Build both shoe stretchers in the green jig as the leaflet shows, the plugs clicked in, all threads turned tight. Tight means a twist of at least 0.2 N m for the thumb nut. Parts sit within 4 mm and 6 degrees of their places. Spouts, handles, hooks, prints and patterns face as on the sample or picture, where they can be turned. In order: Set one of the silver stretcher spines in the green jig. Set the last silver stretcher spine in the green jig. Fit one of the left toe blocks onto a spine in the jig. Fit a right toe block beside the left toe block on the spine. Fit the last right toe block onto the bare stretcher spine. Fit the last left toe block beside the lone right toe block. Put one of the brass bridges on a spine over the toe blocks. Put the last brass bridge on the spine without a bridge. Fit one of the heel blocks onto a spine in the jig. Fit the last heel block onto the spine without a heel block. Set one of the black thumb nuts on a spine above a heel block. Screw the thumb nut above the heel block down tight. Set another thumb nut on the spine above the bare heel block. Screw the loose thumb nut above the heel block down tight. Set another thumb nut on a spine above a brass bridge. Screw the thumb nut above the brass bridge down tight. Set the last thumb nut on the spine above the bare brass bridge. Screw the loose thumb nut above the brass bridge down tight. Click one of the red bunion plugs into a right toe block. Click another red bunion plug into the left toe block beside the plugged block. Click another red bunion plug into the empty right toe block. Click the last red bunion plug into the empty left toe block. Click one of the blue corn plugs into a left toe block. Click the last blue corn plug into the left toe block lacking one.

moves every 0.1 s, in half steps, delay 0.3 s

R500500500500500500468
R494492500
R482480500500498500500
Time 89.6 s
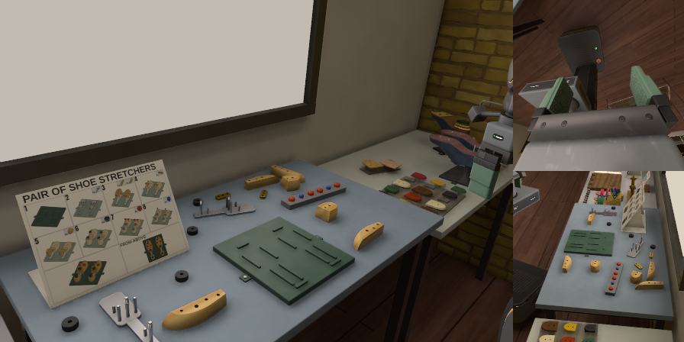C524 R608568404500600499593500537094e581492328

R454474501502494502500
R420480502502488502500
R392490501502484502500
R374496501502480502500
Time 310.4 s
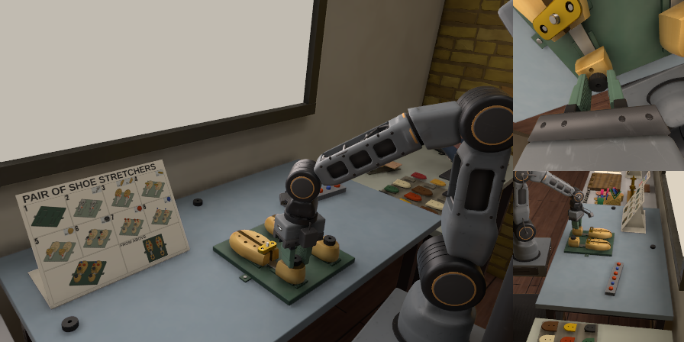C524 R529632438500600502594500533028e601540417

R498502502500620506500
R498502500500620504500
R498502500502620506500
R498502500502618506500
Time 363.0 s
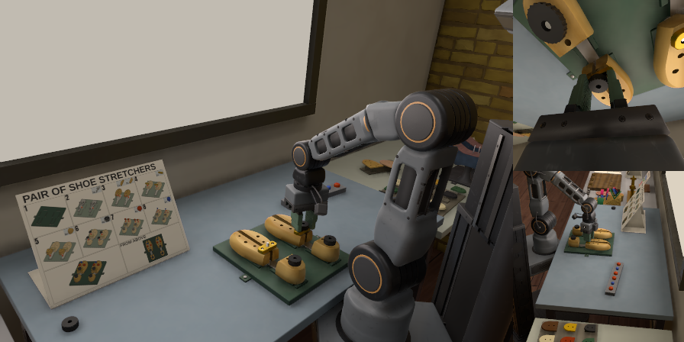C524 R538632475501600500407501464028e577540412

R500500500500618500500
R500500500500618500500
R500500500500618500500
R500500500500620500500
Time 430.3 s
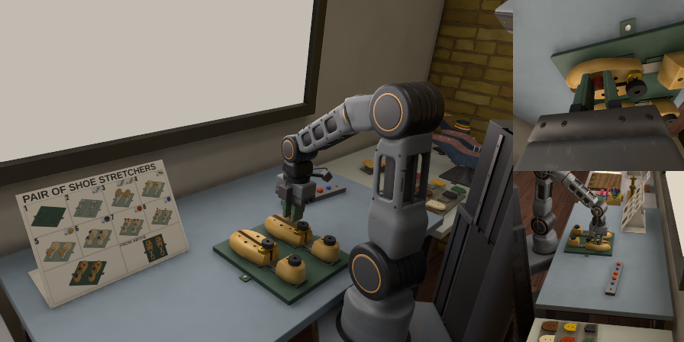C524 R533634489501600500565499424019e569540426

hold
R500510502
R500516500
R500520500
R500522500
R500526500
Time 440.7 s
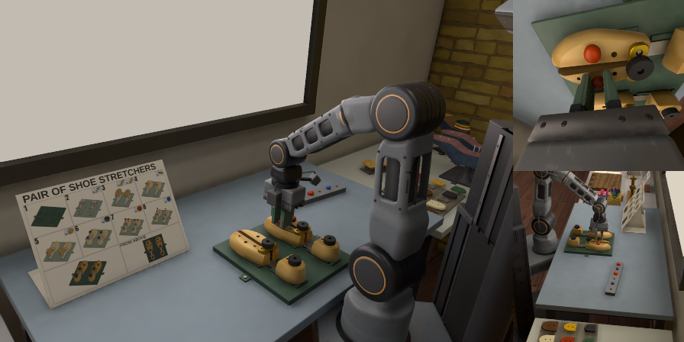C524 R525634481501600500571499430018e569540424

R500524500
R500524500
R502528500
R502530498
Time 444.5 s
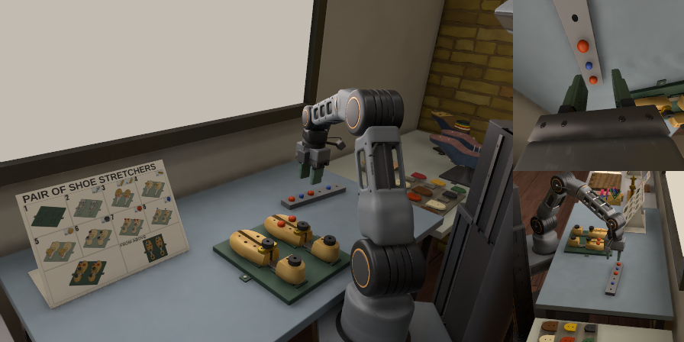C524 R551627539501600499559498419041e565551460

R500514500
hold
hold
hold
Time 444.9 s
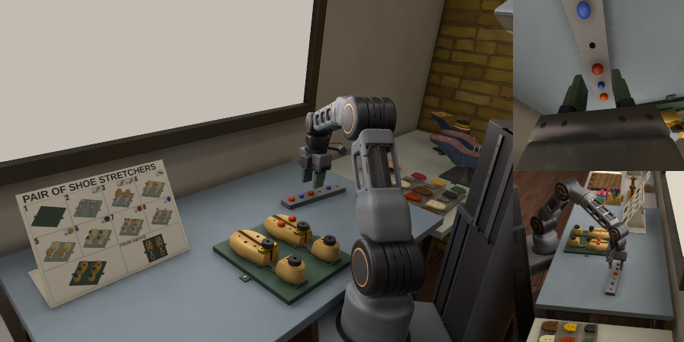C524 R553635545501600499559499419041e565556467

hold
R500508502
R498516502500500502490
R498530502
R500536500
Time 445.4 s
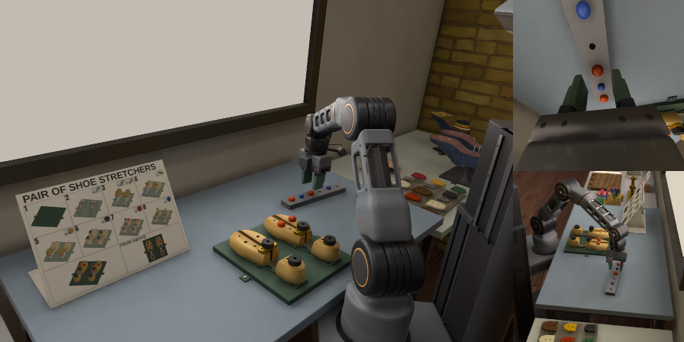C524 R553636545501600499559499419041e565556467

R502532500
R502520502
R500510500
hold
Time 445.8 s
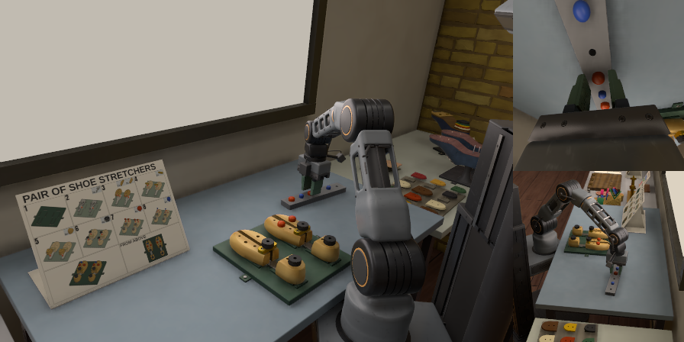C524 R553642546500600499559499419031e565558469

hold
R500500500500500500479
R498500500
hold
hold
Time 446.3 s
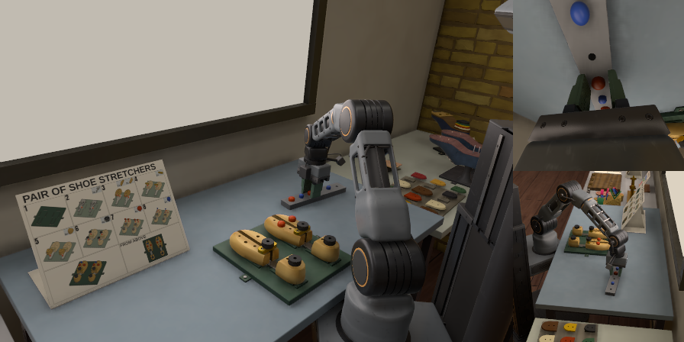C524 R553644546500600499559499419031e565558469

hold
hold
hold
hold
hold
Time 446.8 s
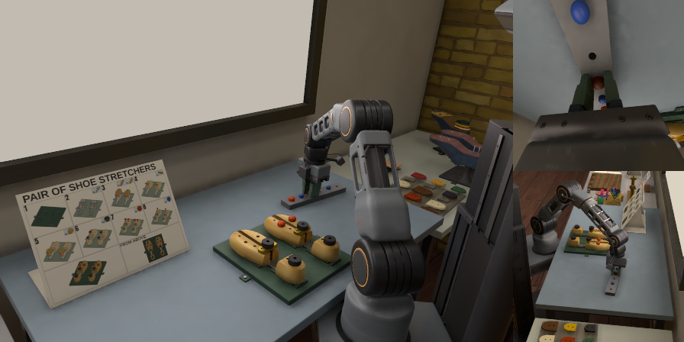C524 R553644546500600499559499419020e565558469

hold
R500490500
R500476500
R500450498500498500500
R496428492500492500500
R487422476500474500500
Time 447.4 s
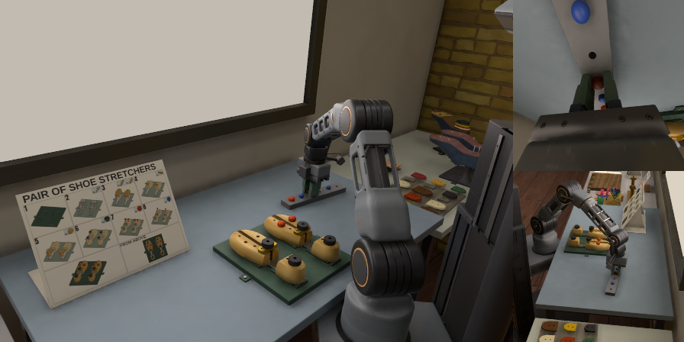C524 R553643546500600499559499419019e565558469

R475436457500454500500
R466462437500434498500
R458482423500416498500
R452496413500406500500
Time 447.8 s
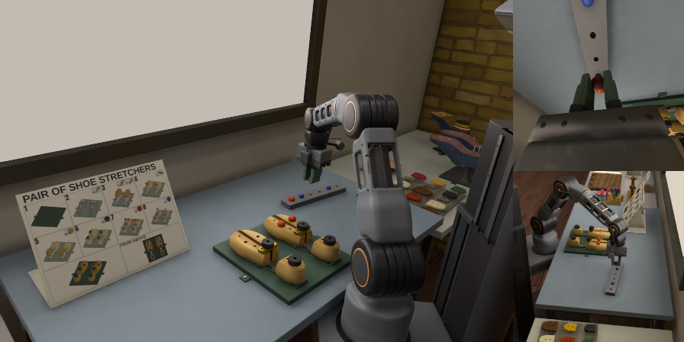C524 R551629543500600500569500427019e565554464

R452500413498404500500
R452500413498402500500
R452500413498400500500
R450500411500398500500
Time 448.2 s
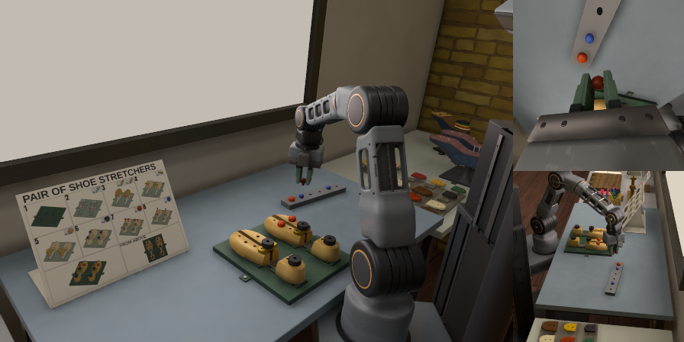C524 R542625527501600500598499479019e564547451

R450500413500398500500
R450500413498394500500
R450500413498394500500
R450500411498392500500
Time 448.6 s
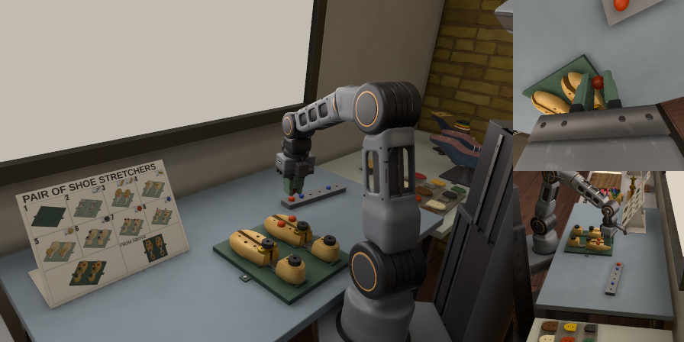C524 R532625508501600501587499549019e564542438

R450500413500390500500
R450500413500388500500
R452498415498390500500
R456498421498398500500
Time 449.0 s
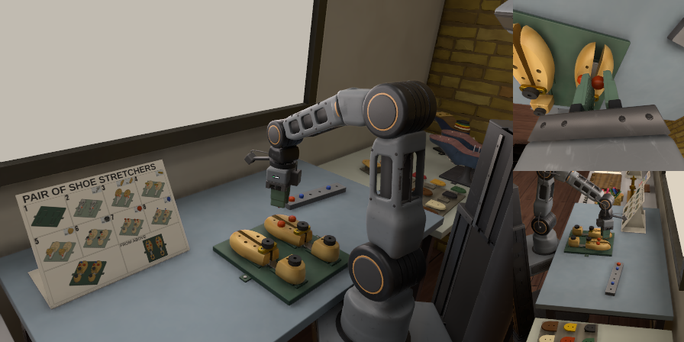C524 R522625490501600500529499596019e567540428

R460502431498410500500
R471514451500434500500
R483526472500460500500
R492528488498482500500
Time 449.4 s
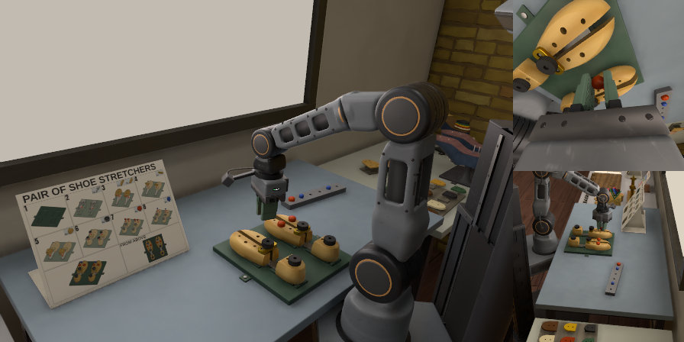C524 R513625473501600501455500589019e570540421

R496522496
hold
R500504500
hold
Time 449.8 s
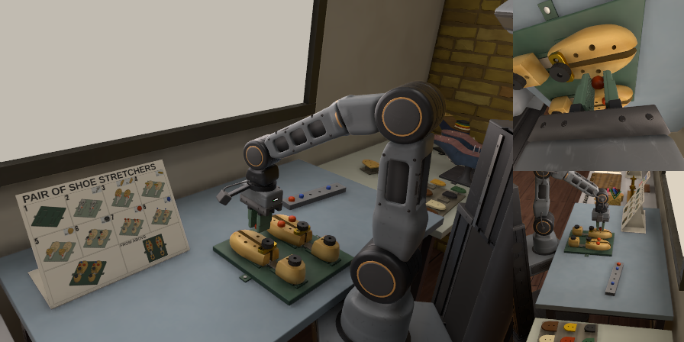C524 R510630467501600500434501575019e569540421

hold
hold
R500506500
R502510500500498500500
R502510500
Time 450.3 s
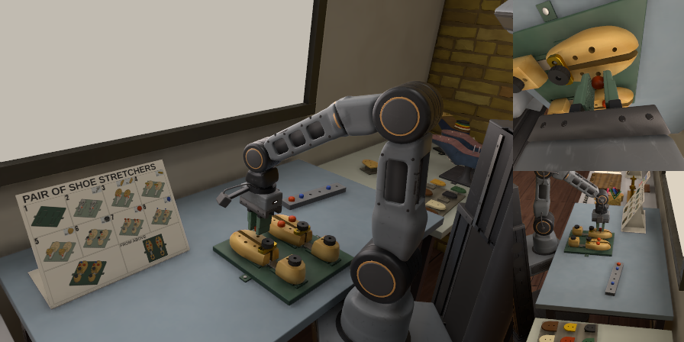C524 R510631467501600500434501575019e569540422

R500506500
R500506500
R500508500
R500508500
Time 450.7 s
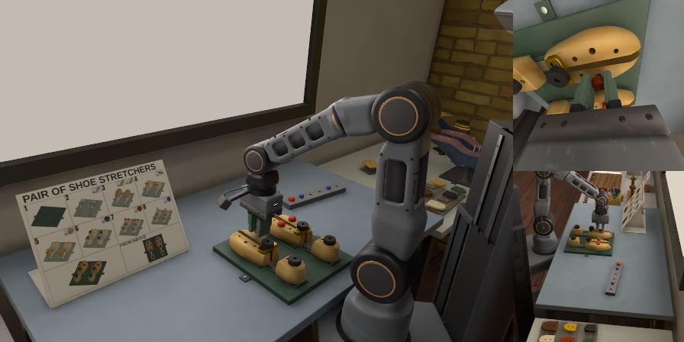C524 R510632467501600500433501574019e568540422

R502510500
hold
hold
hold
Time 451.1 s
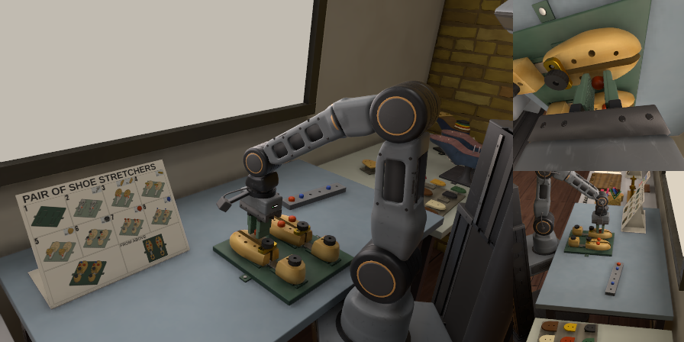C524 R509634467501600500433501574019e568540423

R502508500
R500516500
R500522500
R500524500
R500524500
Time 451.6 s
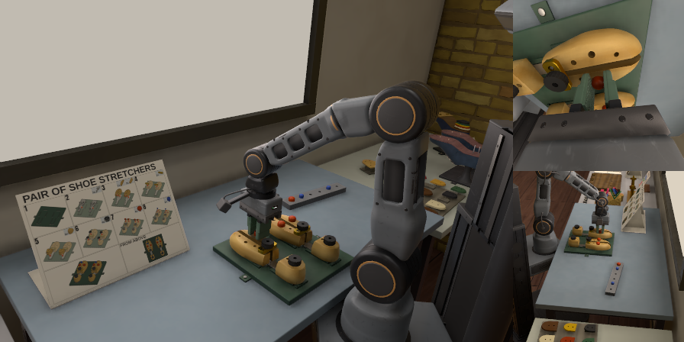C524 R510634467501600500433500574019e567540423

R500530500
hold
hold
R500522498
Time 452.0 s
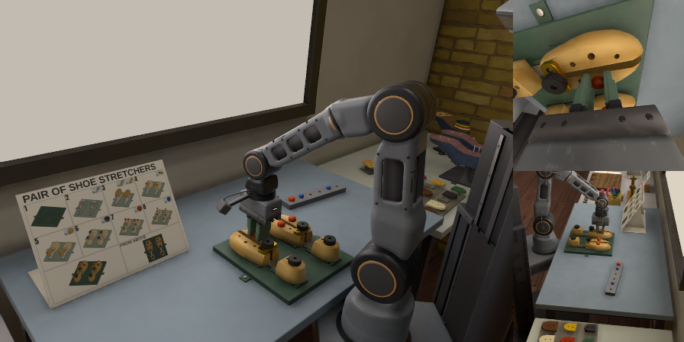C524 R509635467501600500433501574019e566540424

R500514498
R500506498
R500502500
R500500500
hold
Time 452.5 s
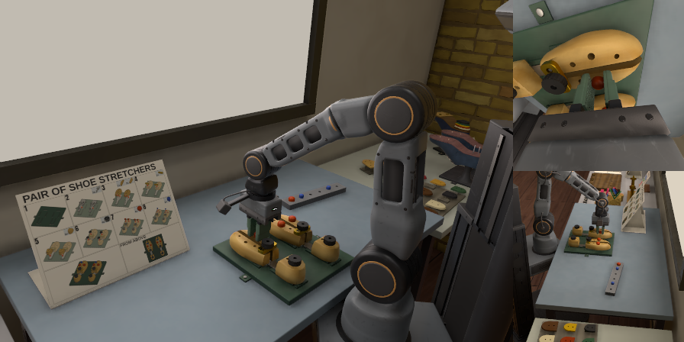C524 R509635467501600500433501574019e567540424

hold
R500500500500500500510
hold
hold
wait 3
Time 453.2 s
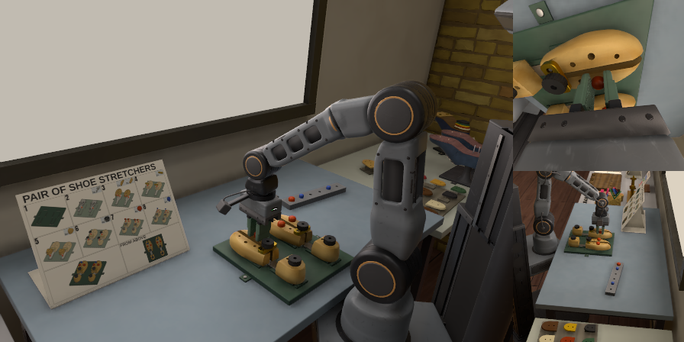C524 R509635467501600500433501574019e567540423

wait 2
R502490500
R502476500500500500512
R502460504500502500500
R504456512500506500500
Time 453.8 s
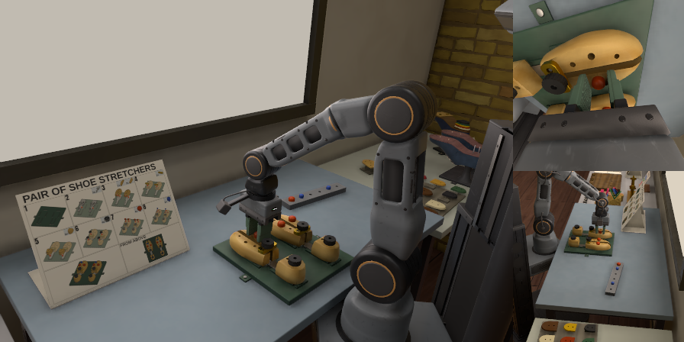C524 R509635467501600500433501574029e567540423

R513470534500516500500
R524488559500526500500
R536500587500536500500
R541500603500542500500
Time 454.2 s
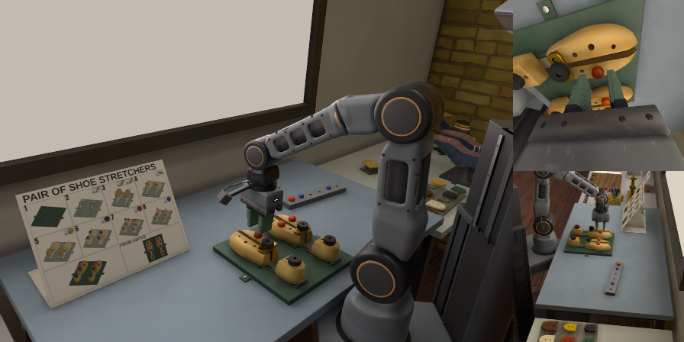C524 R510628468501600500435501576030e570540421

R545500613500544500500
R547500615502542500500
R547502613502540498500
R547502613502538498500
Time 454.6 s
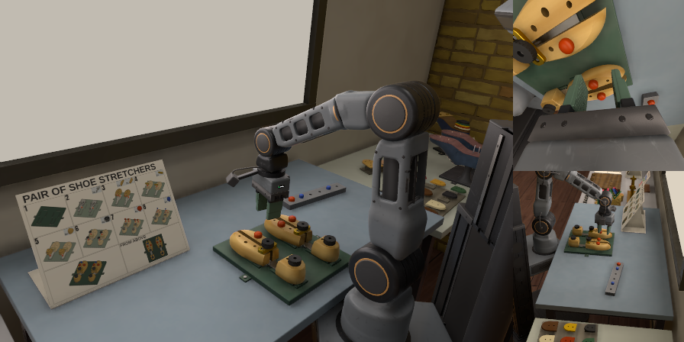C524 R517627484500600500454501589041e567540426

R545502613500534500500
R545500613500532500500
R543506605502528500500
R538514589502524500500
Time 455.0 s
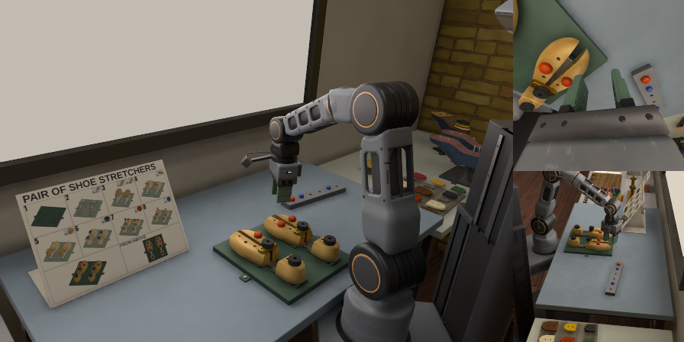C524 R526627508501600500482501598041e562543439

R524528563502516500500
R513542538500510500500
R504538514
R502524504
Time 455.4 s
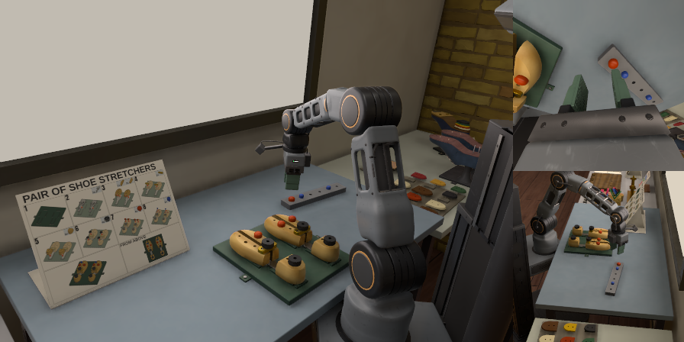C524 R535628529500600499502501600041e561548453

R500512500
hold
hold
hold
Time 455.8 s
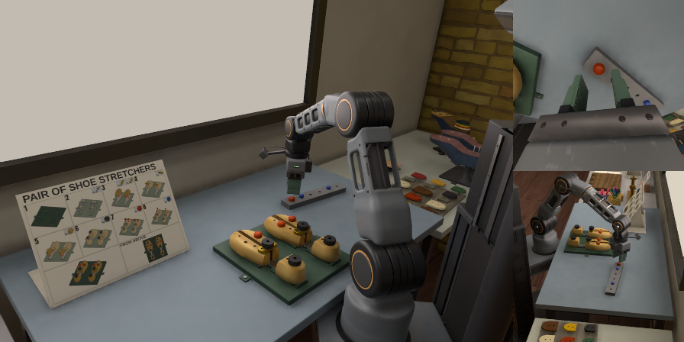C524 R537635534500600499506501600041e560552459

hold
R498506500
R498514502502500498490
R500528502
R500538500500500500500
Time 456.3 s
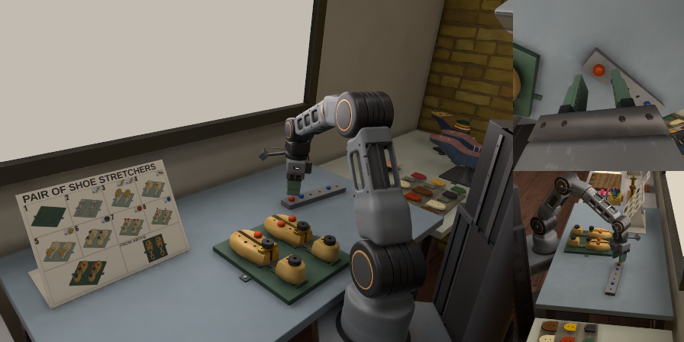C524 R537636534500600499506501600041e560552459

R502534500
R500520500
R500508500
hold
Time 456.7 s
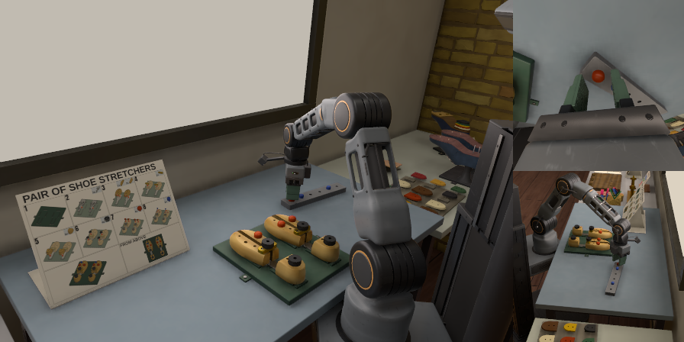C524 R537641534501600500506500600034e559553461

hold
R500500500500500500479
hold
hold
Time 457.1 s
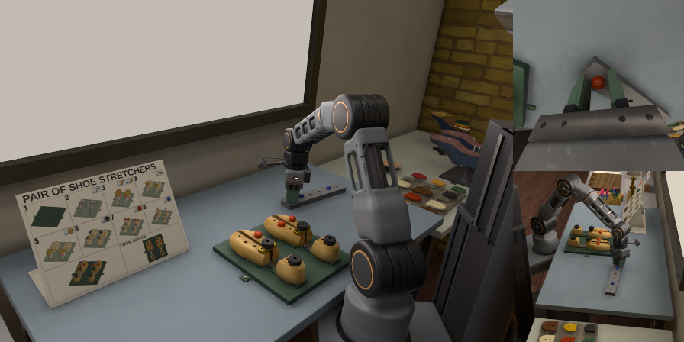C524 R537644534501600500506500600031e559554462

hold
hold
hold
hold
hold
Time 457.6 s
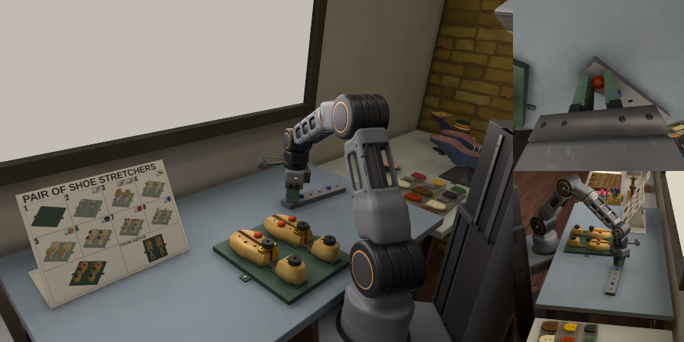C524 R537644534501600500506500600019e559554462

R500488500
R498472498
R496442494
R492420484500498500500
R481420459500490500500
R468442431500484500500
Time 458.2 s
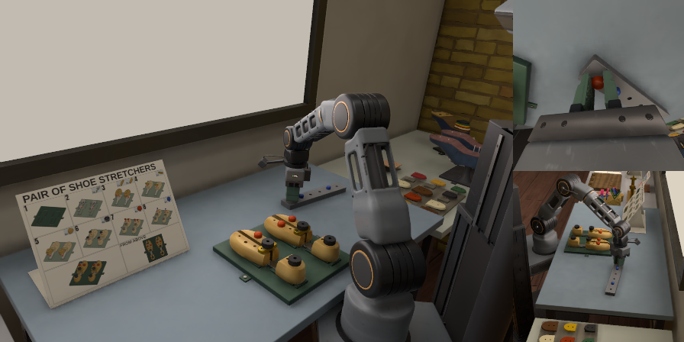C524 R537641534501600500506500600018e559553461

R455470405500476500500
R447488389498472500500
R445498382498468500500
R445500382498466500500
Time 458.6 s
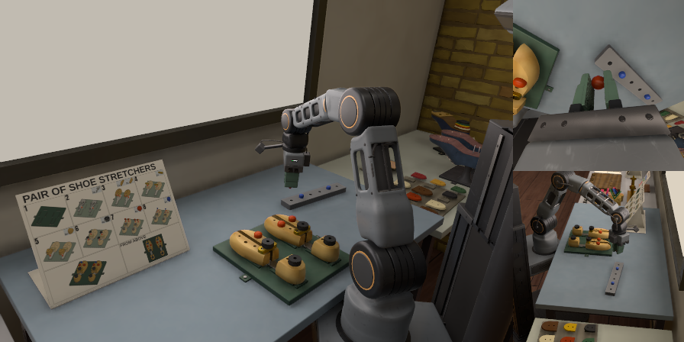C524 R533627526501600500500500600019e561547451

R445502380498462500500
R443502380498460500500
R443502380498458500500
R443500380500456502500
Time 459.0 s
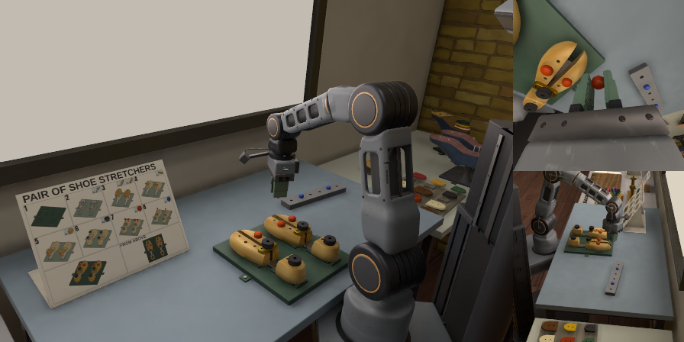C524 R522625503501600500478500598019e563542435

R447500389500456502500
R451502397498458500500
R462514423498468500500
R475526449498478500500
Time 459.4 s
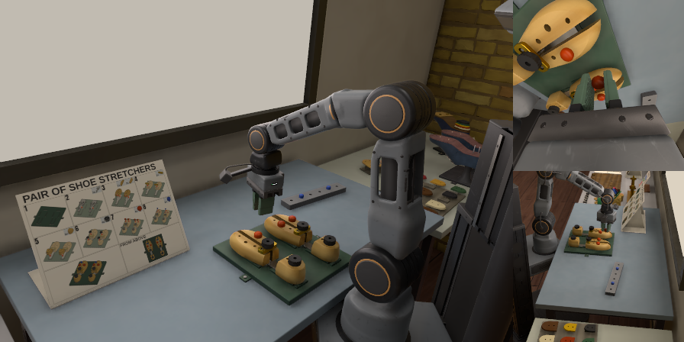C524 R510625478501600501451500587019e567540425

R489528478
R496522492
R498514498
hold
